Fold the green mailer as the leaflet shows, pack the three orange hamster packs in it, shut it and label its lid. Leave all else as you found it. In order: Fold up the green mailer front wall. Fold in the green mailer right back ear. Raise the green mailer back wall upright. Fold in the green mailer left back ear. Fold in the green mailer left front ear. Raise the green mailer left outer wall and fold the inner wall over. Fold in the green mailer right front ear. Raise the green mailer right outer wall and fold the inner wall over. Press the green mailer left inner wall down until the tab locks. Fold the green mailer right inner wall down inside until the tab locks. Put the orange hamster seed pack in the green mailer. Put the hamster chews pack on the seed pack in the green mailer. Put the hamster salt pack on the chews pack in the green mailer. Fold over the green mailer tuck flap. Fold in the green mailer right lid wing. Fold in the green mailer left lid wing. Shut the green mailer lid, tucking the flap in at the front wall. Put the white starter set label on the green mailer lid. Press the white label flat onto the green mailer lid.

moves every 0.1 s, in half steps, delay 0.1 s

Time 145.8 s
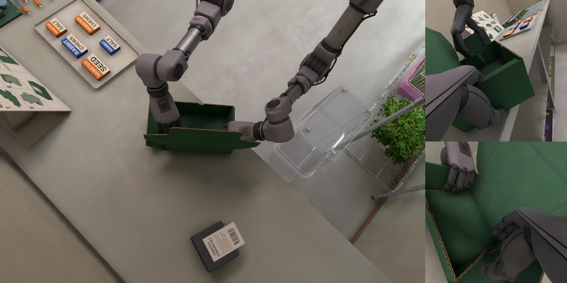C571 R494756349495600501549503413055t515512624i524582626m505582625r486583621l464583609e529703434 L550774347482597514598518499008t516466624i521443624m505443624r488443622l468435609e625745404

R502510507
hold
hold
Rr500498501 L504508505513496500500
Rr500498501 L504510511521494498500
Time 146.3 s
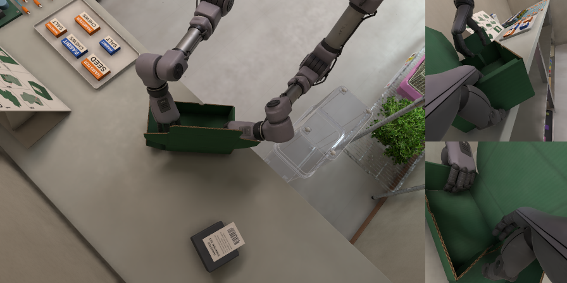C571 R494756349495600501549503413055t515512624i524582626m505582625r486582621l464583609e529704434 L550774347483597515598518499008t516466624i521443624m505443625r488443622l468436609e625745404

L505514514524494498500t501489497r500501500
L507520518525494496500t503489497
L508528516522494497500t502489497r500502499l500501500
Rr500500501 L508534516
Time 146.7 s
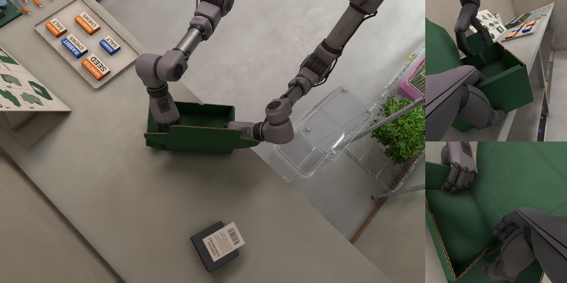C571 R494756349495600501549503413055t515512624i524582626m505582625r486580622l464583609e529704434 L550773349483596523599516504008t513467624i521444624m505443625r488443622l468436609e625744403

L508538516
Rr500501501 L508540519l500501500
Rr500502500 L509544522t503489497r500501500
L509548522
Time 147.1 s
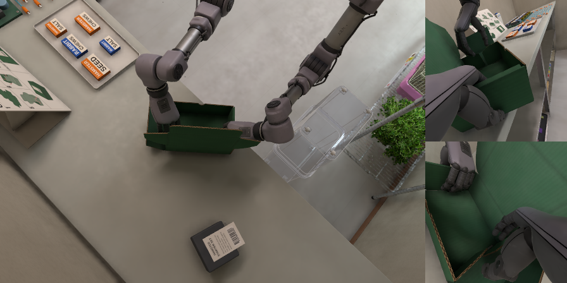C571 R494756349495600500549503413055t515512624i524582625m505582625r486580622l464583609e529704434 L550773349483596521599516504008t513467624i521445624m505443625r488443621l468436609e625745404

Rr500503500 Ll500501500
Lr500502499
Rr500504501
Ll500501500
hold
Rr500504501 Lr500501500
L509544522t502486495i500503499m500502499l500501500
Rr500505500 L506532515517498498500t504475490i499508497m500505498r500503499l500502500
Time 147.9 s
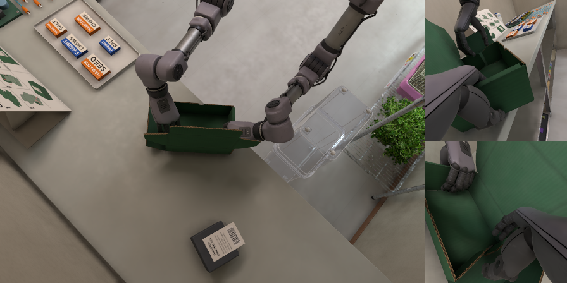C571 R494756349495600501549503413055t515512624i524582626m505582625r486581622l464583609e529704434 L550773348483596520599517504008t514467624i521445624m505444625r488443622l469437609e625745404

L504520511511500498500t505467485i499513495m500507497r500505498l500503499
L502512507502500497500
Rr500503501 L502506504495502494500t505468484i499514494m500508496
L502502504490502493500t505469485i499515493
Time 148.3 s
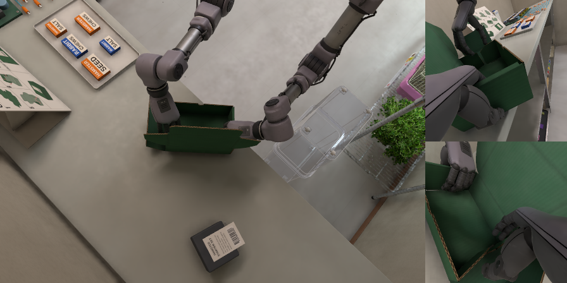C571 R494756349495600501549503413055t515512624i524582626m505582625r486583621l464583609e529704434 L550773348486598517599514502004t515463623i521445624m505444624r488444622l469439609e624745405

L502500504488502493500t504470486m500509496l499499500
Rr500501501 L502500501492502494500
L503500500495500496500t503477490i499512495m500507497
Rr500500501 L503500500t502480492i499511496r500504498
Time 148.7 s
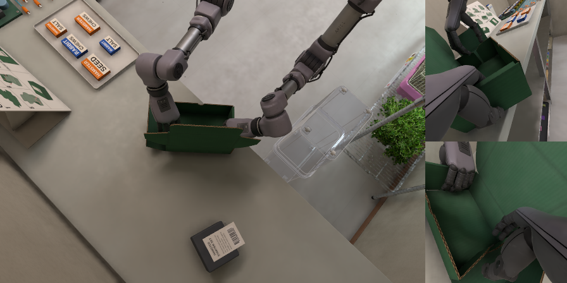C571 R494756350495600501549503413055t515512624i524582626m505582625r486584622l464583609e529704434 L550773349491599511600509499004t515463623i521444624m505444625r488443622l469439609e621745407

Ll500499501
L502502501t503478491i499512495
L504504501
Rr500500501 Lt502479492l500502500
Rr500500501 L504506501t503478491
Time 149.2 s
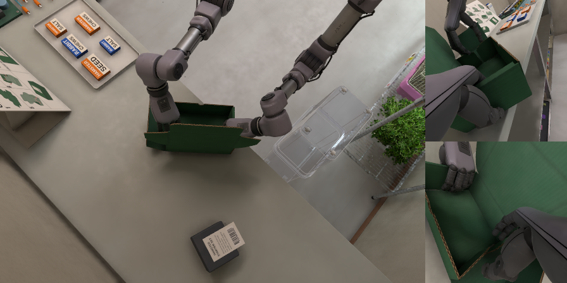C571 R494756350495600501549503413055t515512624i524582626m505582625r486583622l464583609e529704434 L551773349491599510600509500004t515463623i521444624m505444625r488443622l469437610e621745407

Rr500499500 Lt503475489i499514494m500508496l500502499
Lt504472486i499515493m500509495l500502500
Rr500500499 Lt504470485i499516492r500505498
Lt504471486i499516493
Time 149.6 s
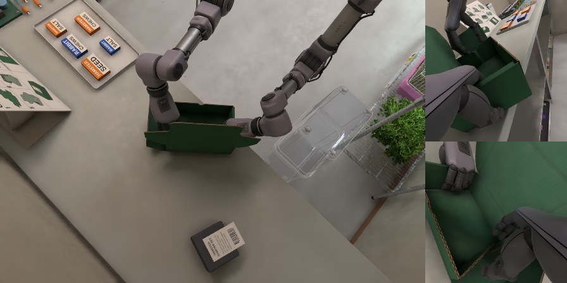C571 R494756350495600501549503413055t515512624i524582626m505582625r486582622l464583609e529704434 L551773349491599510600509500004t515463623i521444624m505444625r488443622l469440609e621745407

Ll500502500
L503506502501500498500
R502504504 L503508502506498502500
R502502504r500500501 L504508505514496505500t503471486i499517492m500510495l500502499
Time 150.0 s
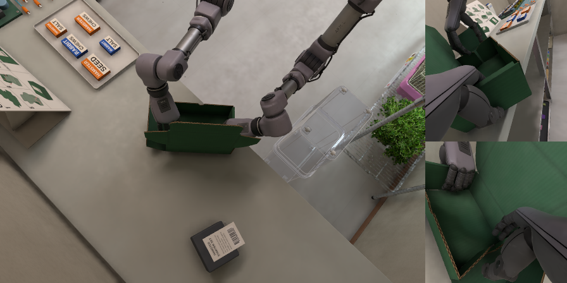C571 R494756350495600501549503413055t515512624i524582626m505582625r486582621l464583609e529704434 L551773349491599511600509500004t515462623i521444624m505444625r488443622l470442609e621745407

R503498502 L505510506518496506500
R502496501 L505510506522496504500
R500496503 L505512506522496501500t504471486l499500500
R502498504 L505516506523498499500
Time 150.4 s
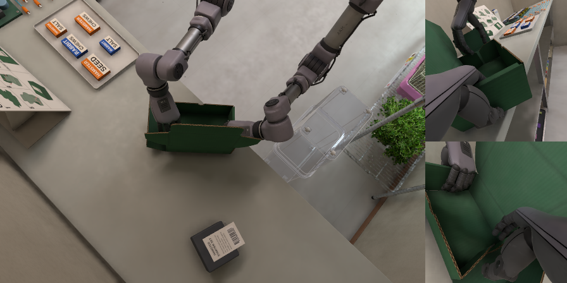C571 R494755350495600502549504413055t515512624i524582626m505582625r486583622l464583609e529703434 L551773349487597521599513503004t513463623i521444624m505444625r488443621l470442609e624744404

L506522509
L506528512t506470485i499515494m500508496r500504499
L506532515513498500500
L506534515
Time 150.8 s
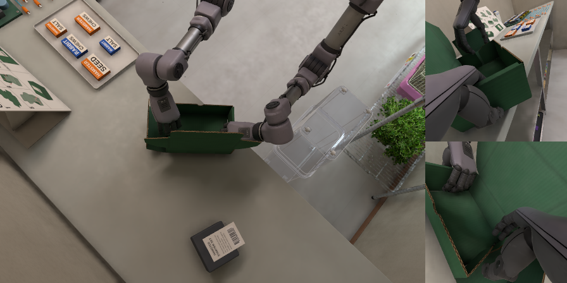C571 R494755350495600502549504413055t515512624i524582625m505582625r486582622l464583609e529704434 L550772349486596523599513503004t514462623i521444625m505444625r488443622l469441609e624744402

L508534516
R502502504
hold
hold
hold
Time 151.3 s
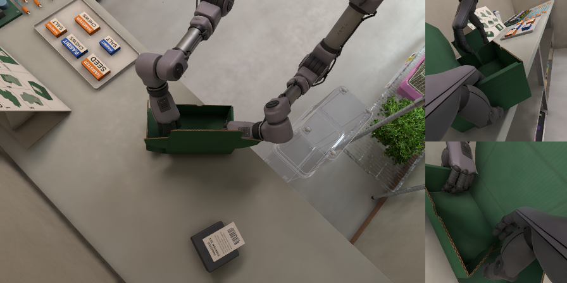C571 R494755350495600502549504413055t515512624i524582626m505582625r486582622l464583609e529703434 L550773349486597522599514503003t514462623i521443625m505443625r488443622l469441609e624744404

hold
R504500501
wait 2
R502502504
hold
Ri500501500m500501500
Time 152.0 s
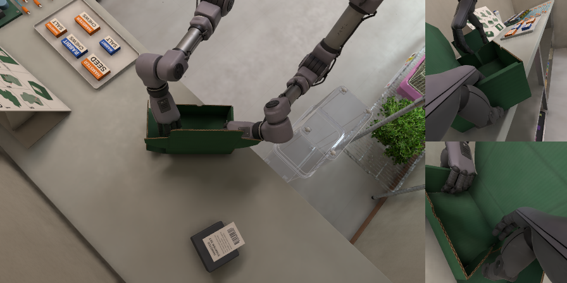C571 R495755349495600502549504413055t515512624i524582625m505582625r486582622l464583609e529703434 L550773349486597522599514503003t514462623i521443625m505443625r488443622l469441609e624744404

R504490505t500496500i500504500m500504500r500504500l500502500 L509530514
R504474508t500494500i501506500m500506500r499506500l499505500 L508528513
R504458508l499504500
R501448508501500498500i500502500 L509526512
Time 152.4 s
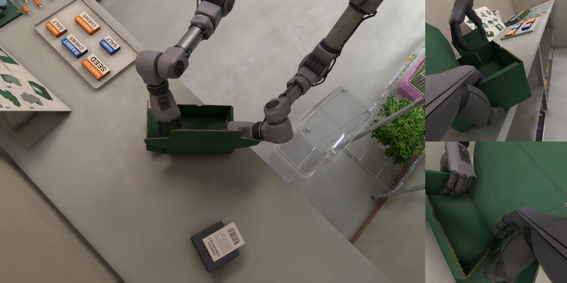C571 R495750350495600502549504413064t515507624i524587626m505587625r486587622l464587609e529703434 L550773349486597522599514503003t514462623i521443625m505443625r488443622l469441609e624744403

R492446511499498494500
R480452513497492488500l500501500 L509526512520502497500
R471466519495488484500 L506526512517506498500
R466476522493488482500 L506526512517508498500
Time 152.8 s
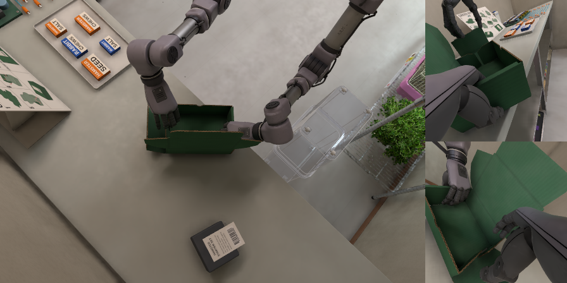C571 R492739351501600500552499415067t515506624i524588626m505588625r486588622l463588609e526701434 L550773349486596523599513502003t514462623i521443625m505443625r488443622l470441609e624744403

R465484534489492482500 L506526512517512498500
R466486542489496482500 L504526511518518496500
R468498553486498482500 L503524510517522498500
R470502560485502484500 L503522510515524496500
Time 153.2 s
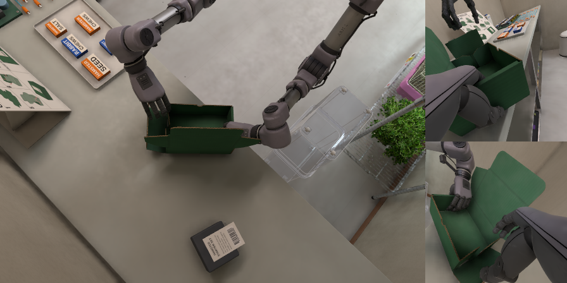C571 R485735358514599492556485418067t515506624i524588626m505588625r486588622l463588609e516700438 L550773349490596525599513492003t516461623i521443625m505444624r489445621l470441609e622742400

R472508571484504485500 L501520508512526497500
R476510577482506487500 L501520508512528497500
R481514583480508487500 L500520507511530496500
R486516586480508487500 L500520507508532496500
